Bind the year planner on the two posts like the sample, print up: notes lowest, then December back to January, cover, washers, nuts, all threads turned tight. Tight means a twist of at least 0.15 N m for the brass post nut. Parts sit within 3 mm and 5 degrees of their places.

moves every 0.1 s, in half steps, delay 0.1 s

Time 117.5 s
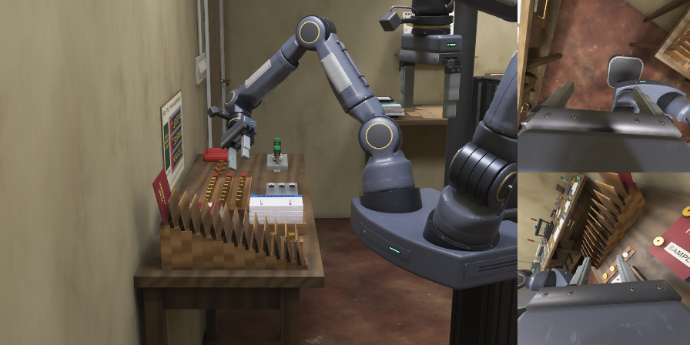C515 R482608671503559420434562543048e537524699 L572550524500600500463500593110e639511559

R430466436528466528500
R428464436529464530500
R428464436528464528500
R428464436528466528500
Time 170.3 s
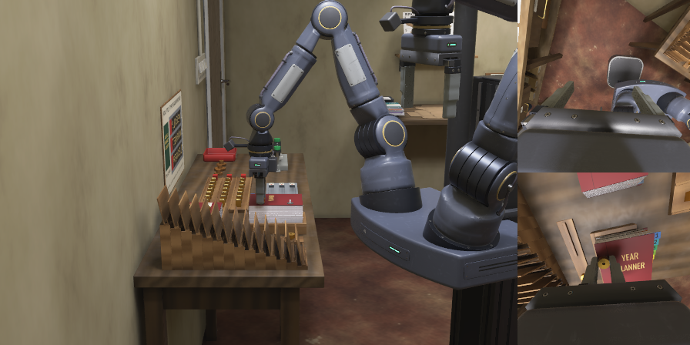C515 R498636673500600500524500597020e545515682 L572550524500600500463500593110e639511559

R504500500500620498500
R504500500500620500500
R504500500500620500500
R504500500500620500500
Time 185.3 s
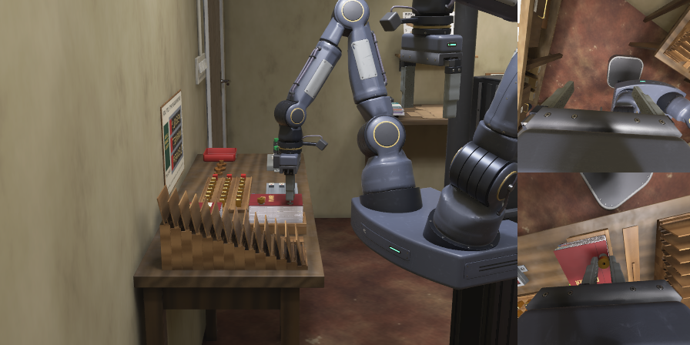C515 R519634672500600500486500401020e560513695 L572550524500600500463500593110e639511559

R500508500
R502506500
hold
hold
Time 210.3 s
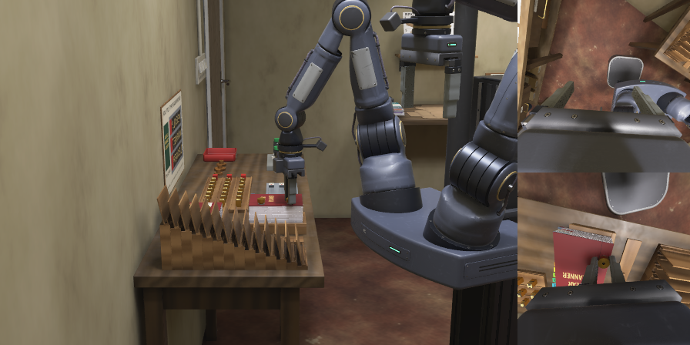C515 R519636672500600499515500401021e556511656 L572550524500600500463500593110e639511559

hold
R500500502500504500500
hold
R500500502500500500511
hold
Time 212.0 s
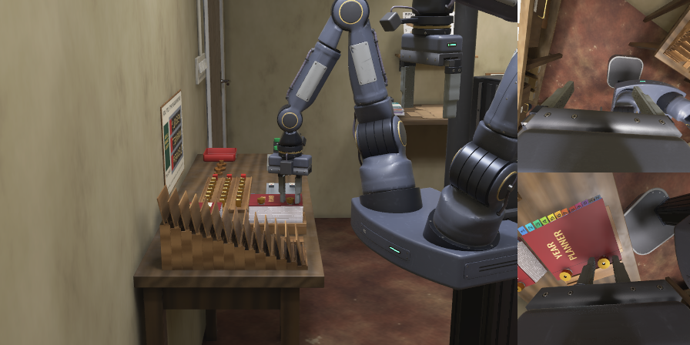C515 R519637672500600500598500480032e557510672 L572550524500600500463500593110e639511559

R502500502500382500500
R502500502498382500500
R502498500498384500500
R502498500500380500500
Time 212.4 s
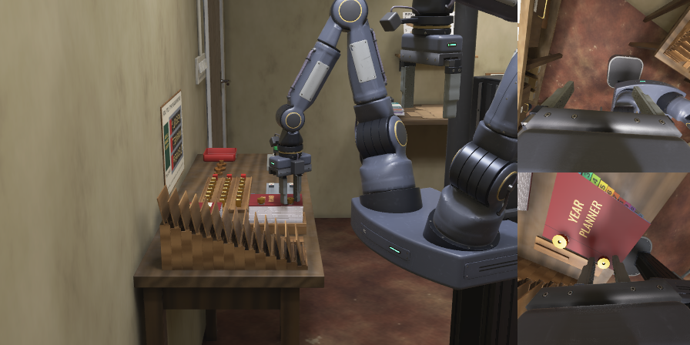C515 R519637672500600500578500563032e557510681 L572550524500600500463500593110e639511559

R502500502500380500500
R502500502500382500500
R500498502500380500500
R500498500500380500500
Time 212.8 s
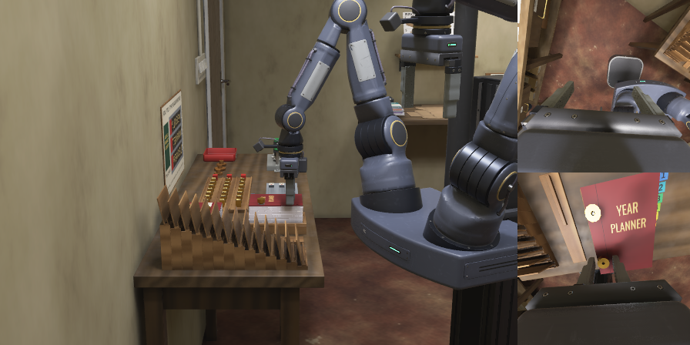C515 R519637672500600500500500600032e557511685 L572550524500600500463500593110e639511559

R502500500500380500500
R502500502500380500500
R502500502498378500500
R500500500498380500500
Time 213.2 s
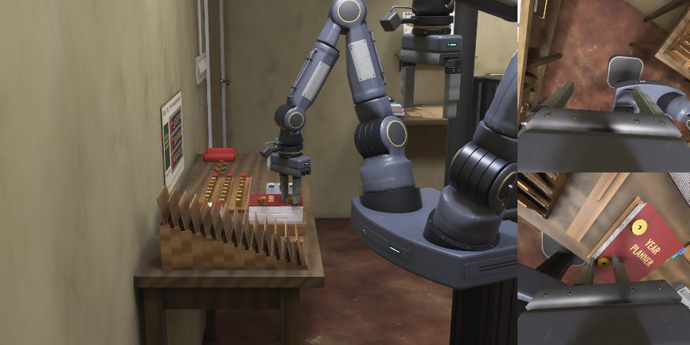C515 R519637672501600500423500563032e557512688 L572550524500600500463500593110e639511559

R500498500500382502500
R500498500500380502500
R502500500500386500468
R502500500500424500500
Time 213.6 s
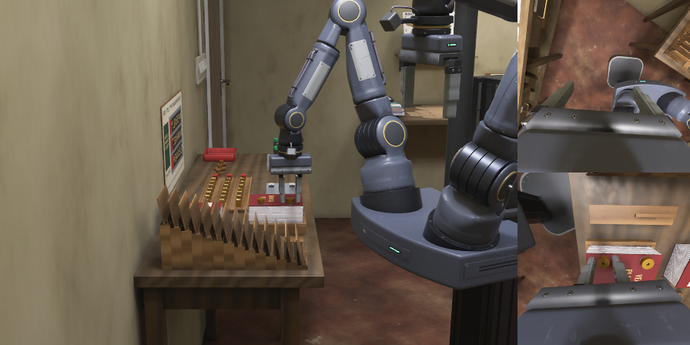C515 R519636672500600500402500480032e557512690 L572550524500600500463500593110e639511559

R502500502500472500500
hold
R500498500
hold
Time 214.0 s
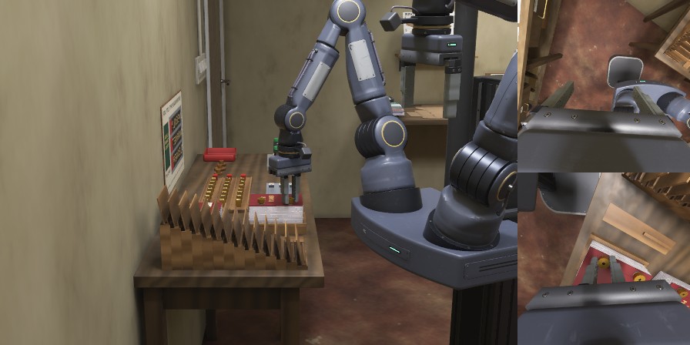C515 R519637672500600500414500448021e557512691 L572550524500600500463500593110e639511559

R502498500500506500500
R502498500500544500500
R502498500500590500500
R502498500500614500500
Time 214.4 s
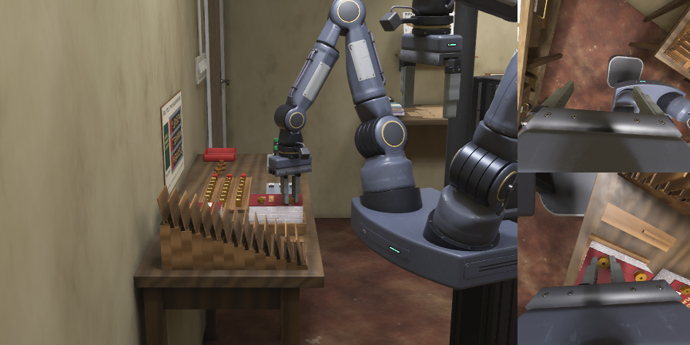C515 R519637672500600500408500460020e557512690 L572550524500600500463500593110e639511559

R502498500500618500500
R502498500500620500500
R502498500500620500500e501496486
R502498500500618500500
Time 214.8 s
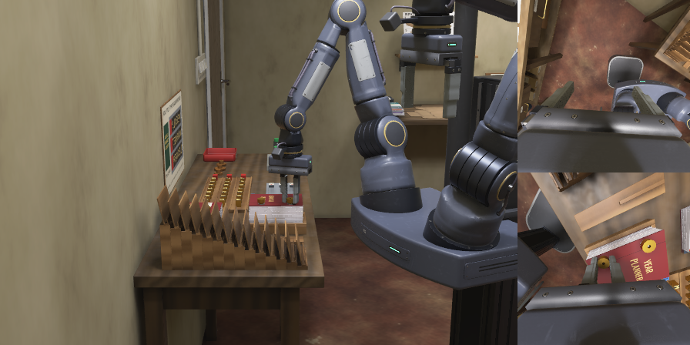C515 R519637672500600500410500544020e557512689 L572550524500600500463500593110e639511559

R502498500500622500500
R502498500500622500500
R502498500500620500500
R502498500500620500500
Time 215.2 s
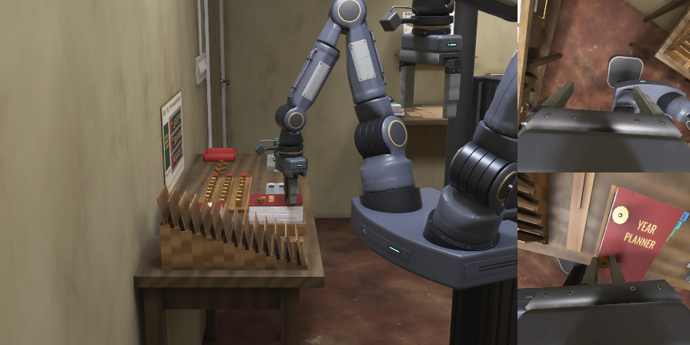C515 R519637672500600500476500597020e557511686 L572550524500600500463500593110e639511559

R502498500500620500500
R502498500500620500500
R502498500500622500500e500496472
R500498500500622500500
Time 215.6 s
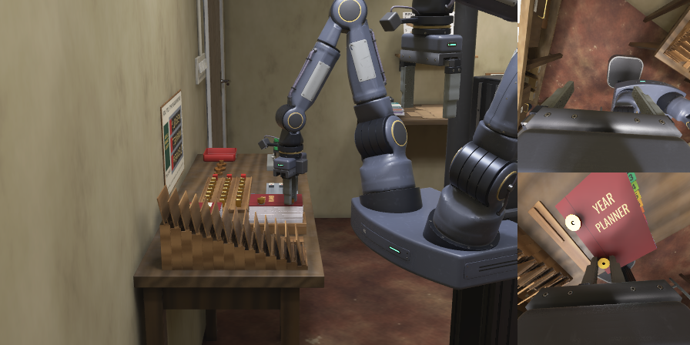C515 R519637672500600500559500581020e557511683 L572550524500600500463500593110e639511559

R500498500500620500500
R502498502500618500500
R502498502498620500500
R502498502500620500500
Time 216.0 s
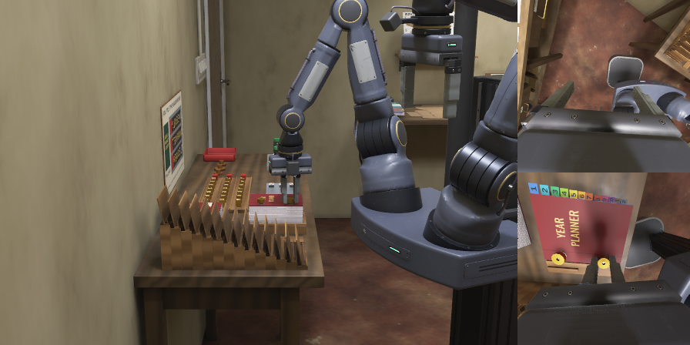C515 R519637672500600500600500505021e557510676 L572550524500600500463500593110e639511559

R502498502500622498500
R502498502500618498500
R502500502500616500500
R502500502500588500500
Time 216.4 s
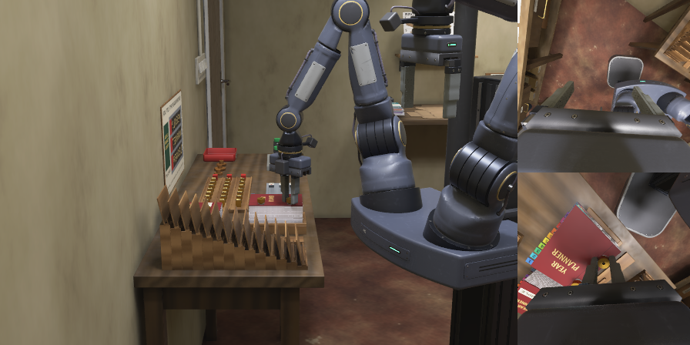C515 R518637672500600499568499426021e556510665 L572550524500600500463500593110e639511559

R502498502500554500500
R502498502500526500500
hold
hold
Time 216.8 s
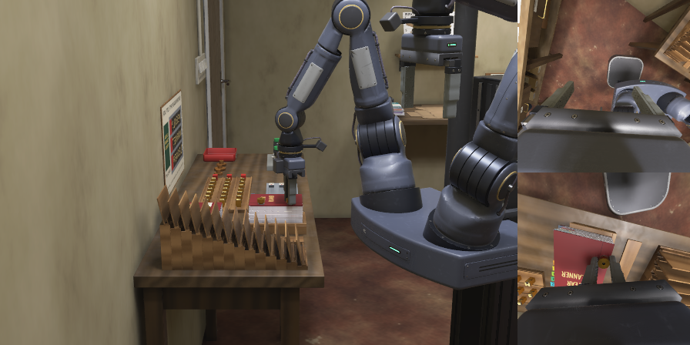C515 R518637672500600500528500404021e556511658 L572550524500600500463500593110e639511559

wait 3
R502498502
hold
hold
R502498504500550498500
R502498504500590498500e492516428
R500498502500570500500
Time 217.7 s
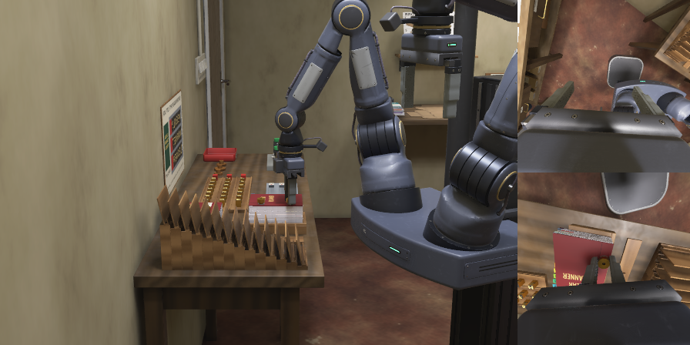C515 R519637672500600499515499401021e555511656 L572550524500600500463500593110e639511559

hold
hold
hold
hold
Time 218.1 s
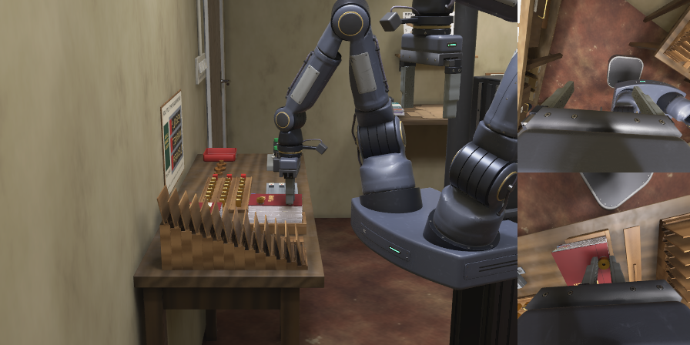C515 R519637672500600499485499401020e555513649 L572550524500600500463500593110e639511559

R502498502500502500500
hold
hold
R502498502500502500516
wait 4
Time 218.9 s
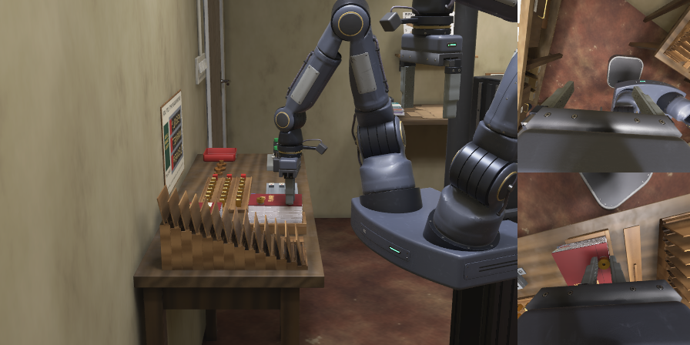C515 R519637672500600500484500401029e555513648 L572550524500600500463500593110e639511559

hold
R500498500
R502484502e514502477
R502466502e531502461
R502446500e551498462
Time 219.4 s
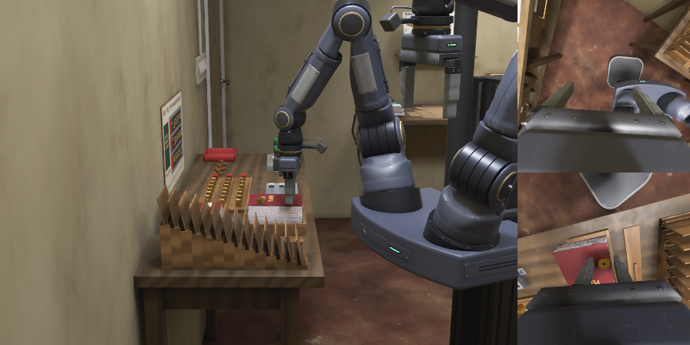C515 R519635672500600500484500401036e556513646 L572550524500600500463500593110e639511559

R502432500e561502457
R500420502e562510447
R500412502
R500406502
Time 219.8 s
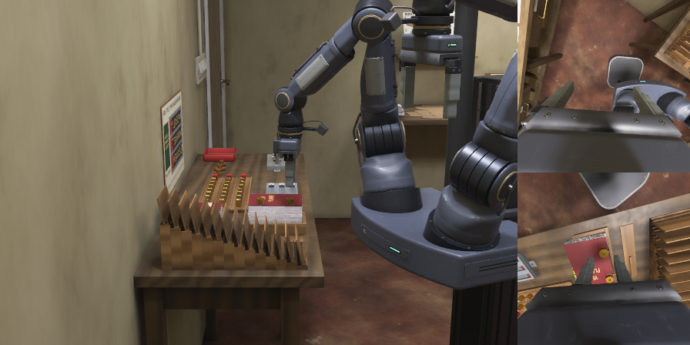C515 R519622672500600499484499401036e568514637 L572550524500600500463500593110e639511559

R502410502
R502442502
hold
hold
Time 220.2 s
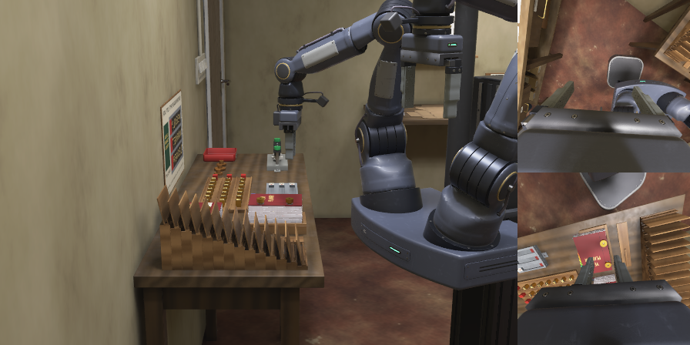C515 R519604672500600499484499401036e578515631 L572550524500600500463500593110e639511559

hold
hold
hold
hold
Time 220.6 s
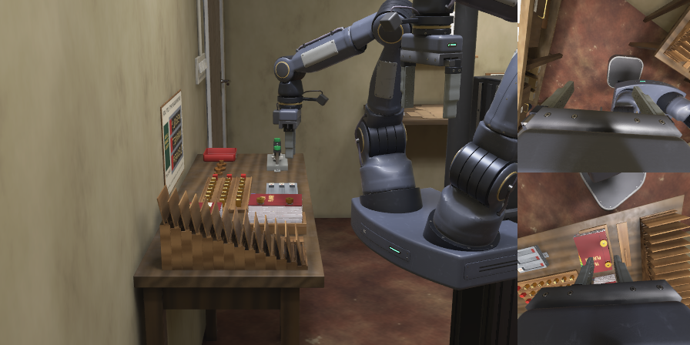C515 R519604672500600500484500401036e578515631 L572550524500600500463500593110e639511559

hold
hold
hold
R502498502
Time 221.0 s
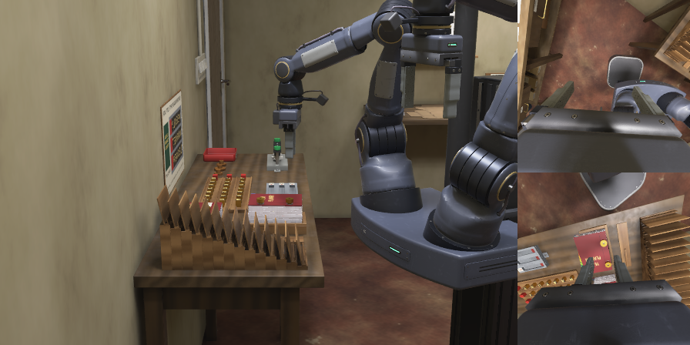C515 R519604672500600500484500401036e578515631 L572550524500600500463500593110e639511559

hold
hold
hold
hold
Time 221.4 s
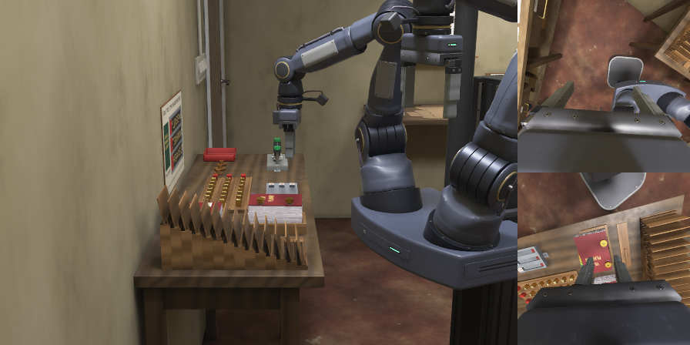C515 R519604672500600500484500401036e578515631 L572550524500600500463500593110e639511559

done
